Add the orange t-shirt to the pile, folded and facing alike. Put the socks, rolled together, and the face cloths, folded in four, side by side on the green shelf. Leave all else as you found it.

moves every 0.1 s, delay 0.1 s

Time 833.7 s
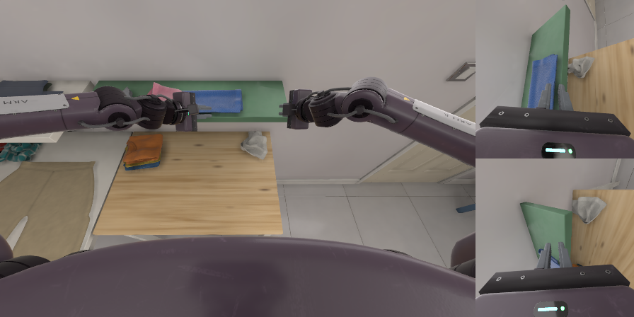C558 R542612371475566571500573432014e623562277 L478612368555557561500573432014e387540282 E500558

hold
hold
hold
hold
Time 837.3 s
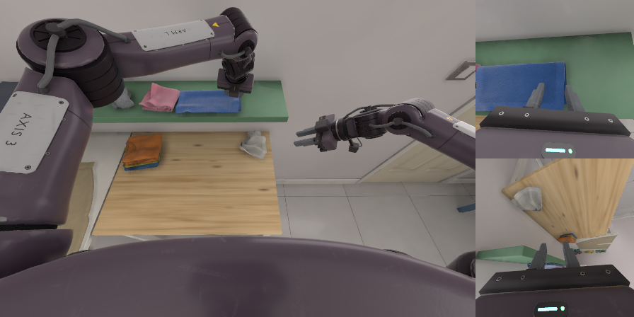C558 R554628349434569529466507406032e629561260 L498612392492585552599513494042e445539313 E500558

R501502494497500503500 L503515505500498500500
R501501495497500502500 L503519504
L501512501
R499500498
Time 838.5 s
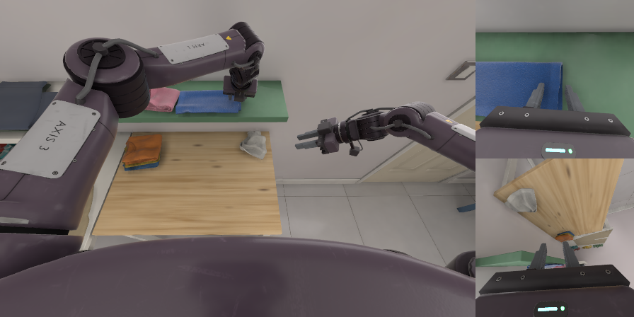C558 R555629347430567526466500406032e629562259 L501620396490586550599512499042e452545313 E500558

hold
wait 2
R499499499 L498501498
L498503498
L498503498
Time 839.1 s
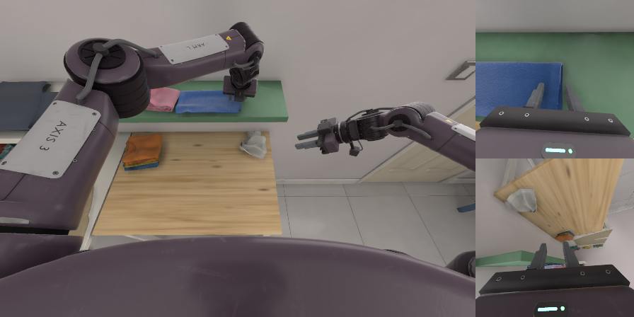C558 R555629347430567526465500406032e629562259 L501620396490586550599512499042e452545313 E500558

L499503498
L499503498
L499502498
hold
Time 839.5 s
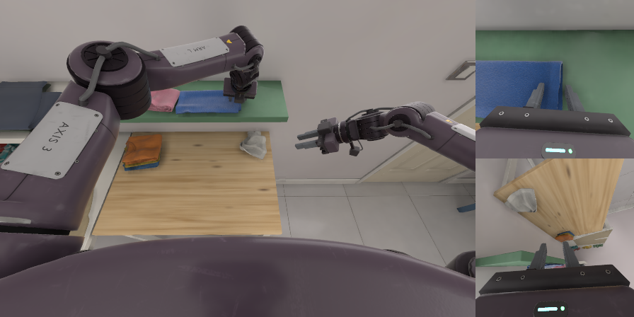C558 R555629347430567526465500406032e629562259 L501622396490586550599512499042e453546313 E500558

hold
L498500498500500499494
hold
hold
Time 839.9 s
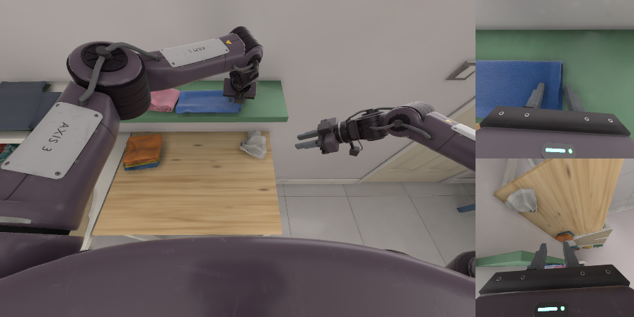C558 R555629347430567526465500406032e629562259 L501622396490586550599512499041e452546313 E500558

L499501498
L499502498500500500493
L499502498
L500503498
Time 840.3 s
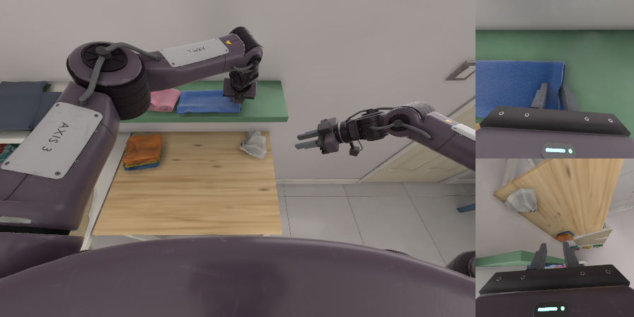C558 R555629347430567526466500406032e629562260 L501622396490586551599512499029e452546313 E500558

hold
L500503498499500499494
hold
L500504498
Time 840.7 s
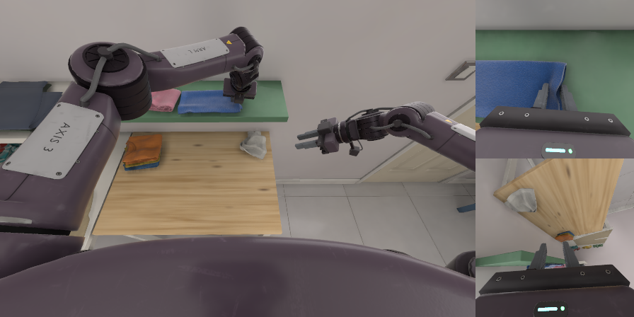C558 R555629348430567526465500406032e629562260 L501622396490586550599512499024e453546313 E500558

hold
L500504498500500500493
hold
hold
hold
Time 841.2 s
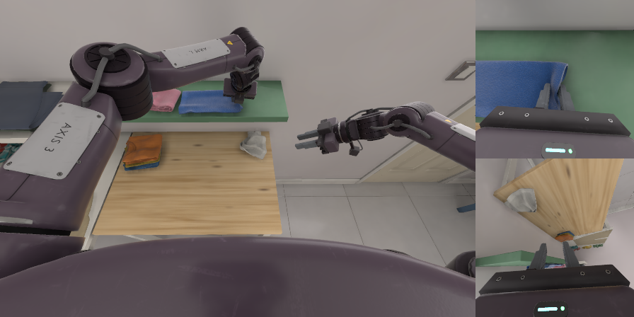C558 R556629348430567526465500406032e629562260 L501622396489585551599513500018e454546313 E500558

L501504498499500499493
hold
L501504498
hold
L501504498499501499495
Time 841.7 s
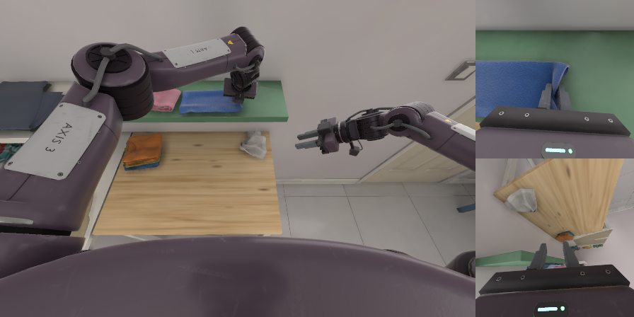C558 R556629348430567526465500406032e629562260 L501622396489585551599513500012e454546313 E500558

hold
hold
hold
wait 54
L500499498500500498500
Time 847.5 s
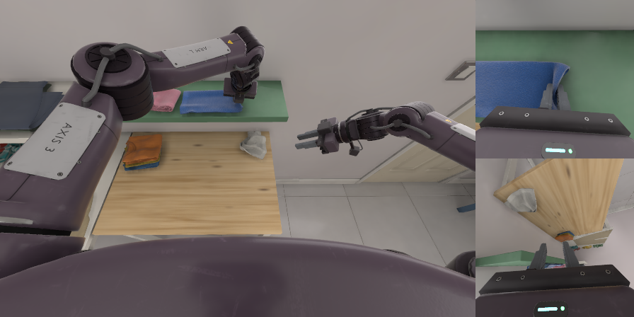C558 R555629348430567526465500406032e629562260 L501622396489586550599513500008e454546313 E500558

L500498498500500496500
L499497498500500494500
L498494497500500494500
L497492497500500494500
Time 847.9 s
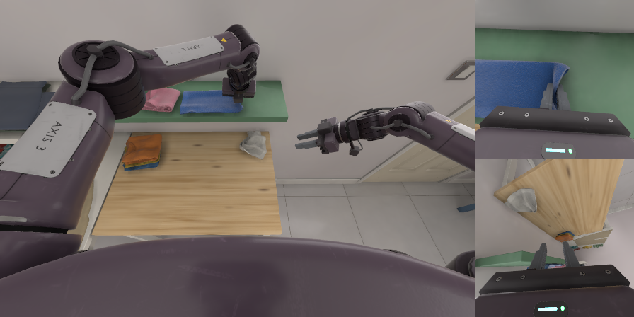C558 R555629347430567526466500406032e628562259 L501621396494586550600507500007e450546313 E500558

L498491498499500494500
L497491498499501494500
L497490498500501493500
L497489499500500493500
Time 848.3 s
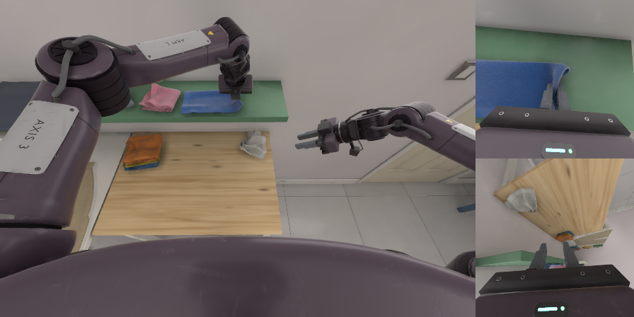C558 R555629347430567526465500406032e629562259 L500618395502587549600498499007e444544313 E500558

L496489499500500493500
L495488498500500492500
L494488498500500491500
L493487498500500491500
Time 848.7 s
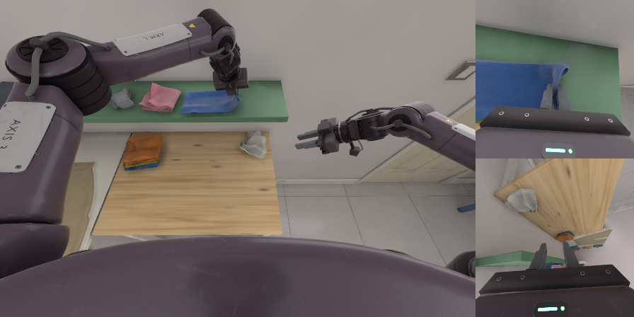C558 R555629347430567526466500406032e629562259 L499613395512586550599487499007e435544312 E500558

L491487498500500492500
L490487499500500492500
L488488499500500491500
L487489499500500491500
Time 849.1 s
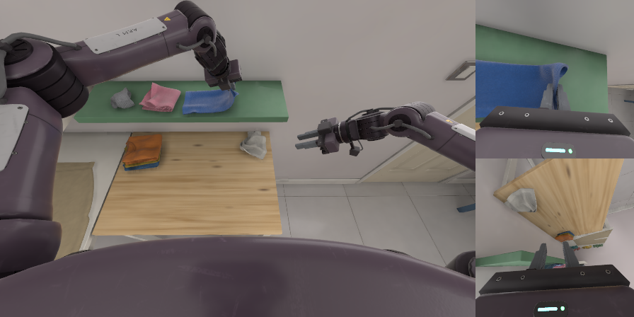C558 R556629347430567526466500406032e629562259 L495607395523584549597474499007e426543311 E500558

L486490498500500491500
L483490498500500492500
L480491498500500492500
L477493498500500493500
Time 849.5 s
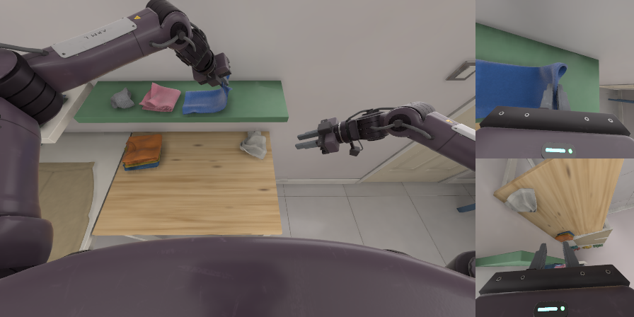C558 R556629347430567526466500406032e629562259 L489603395533580550593462499007e415545307 E500558

L475494498500500493500
L475496498500500493500
L476498499500500494500
L477502499500500496500
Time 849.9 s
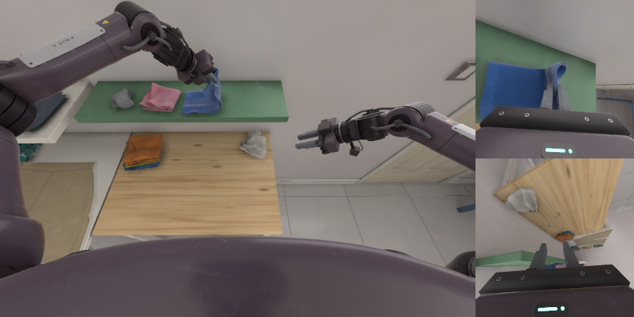C558 R556629347430567526466500406032e629562259 L479601395541577550588453499007e405547302 E500558

L479506499500500497500
L480508498500500497500
L481510498
L483511499500500498500
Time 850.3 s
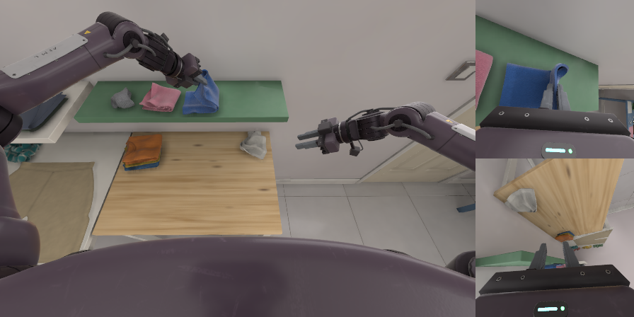C558 R556629347430567526465500406032e629562259 L470604395544575549586449500007e399550298 E500558

L485511499500500498500
L487510498500500498500
L488510498
L490510499
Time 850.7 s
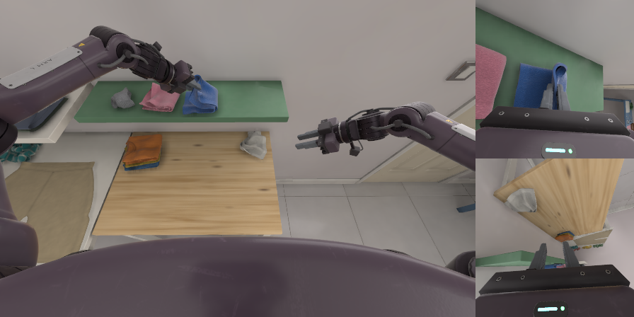C558 R556629347430567526465500406032e629562259 L464609395546574549585447500007e396553295 E500558

L491511499500500499500
L492510498
L493508498
hold
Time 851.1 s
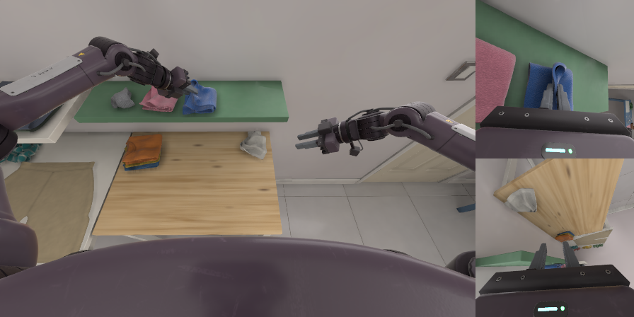C558 R556629347430567526465500406032e629562259 L460614395547573549584446500007e394555294 E500558

hold
L500499499
hold
hold
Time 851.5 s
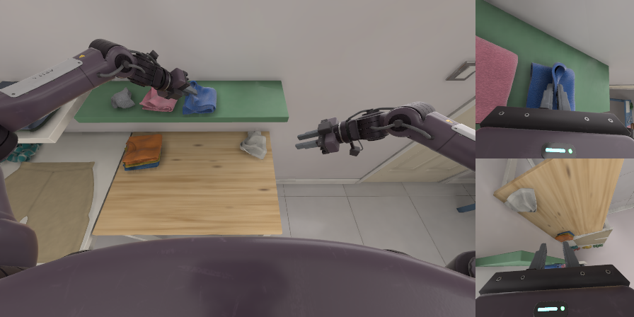C558 R556629347430567526466500406032e629562259 L460615396547573549584446500007e394555293 E500558

hold
L498500498
L497500498500501499500
L497501498
L496501499499500498500
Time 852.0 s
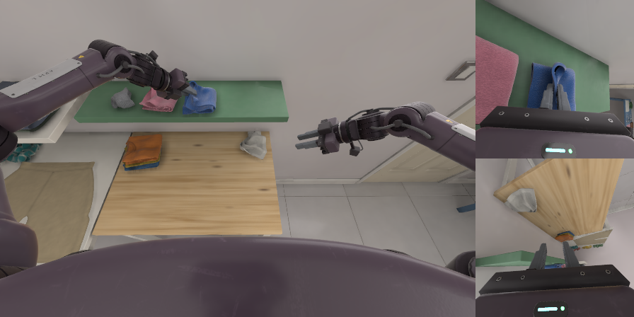C558 R556629347430567526466500406032e629562259 L459615396548573549584446499007e394555293 E500558

L496501499
L496501498499501499500
L496501498499501499500
L497500499499501499512
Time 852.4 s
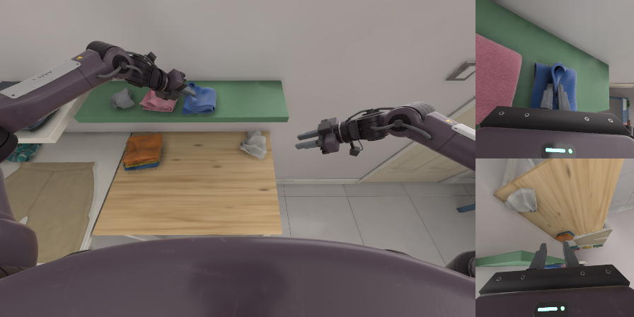C558 R556629347430567526465500406032e629562259 L458616396549573547583444499007e394556293 E500558

Le504497504
L500499498
hold
L499500498
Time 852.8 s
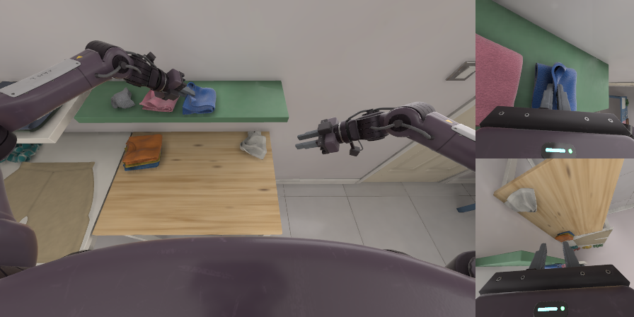C558 R556629347430567526465500406032e629562259 L457616396550573546583444499014e394555293 E500558

hold
hold
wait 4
L497498498
L493497499
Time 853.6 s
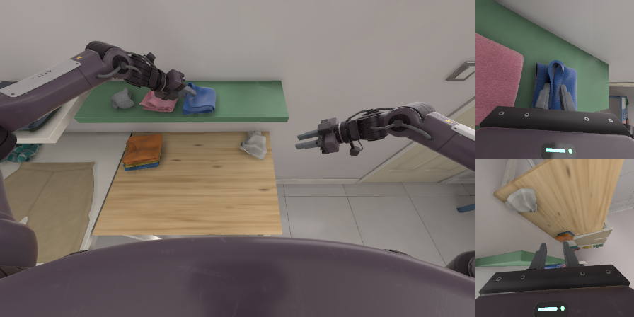C558 R556629347430567526465500406032e629562259 L457616396550573546583444499019e394555293 E500558

L490496499
L488495498
L487493498
L486491498
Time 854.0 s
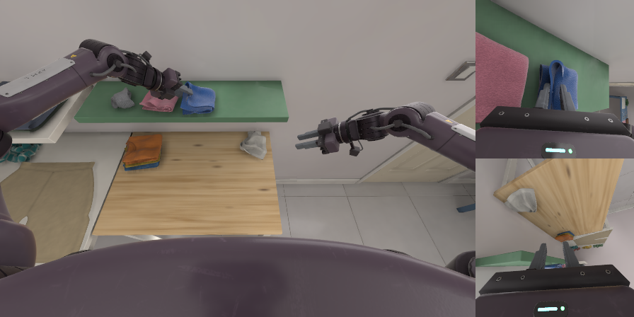C558 R556629347430567526466500406032e629562259 L454615395550573546583444499019e392555292 E500558

L486489497
L486488495
L488486492
L491484490
